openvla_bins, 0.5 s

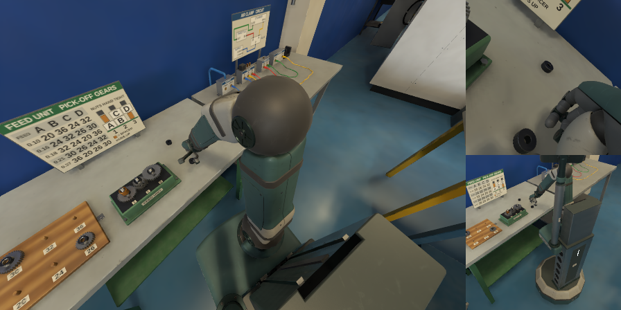R -190 13 733, 1 63 78, -62 -61 50, 23, tips 17 20 107, 17 73 108, 6 44 74. Base. Camera 1462, 0 -62 -78

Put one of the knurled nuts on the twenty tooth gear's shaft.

128 130 134 128 129 131 62 128 128 128 128 128 128 128 128 128 128 128 128
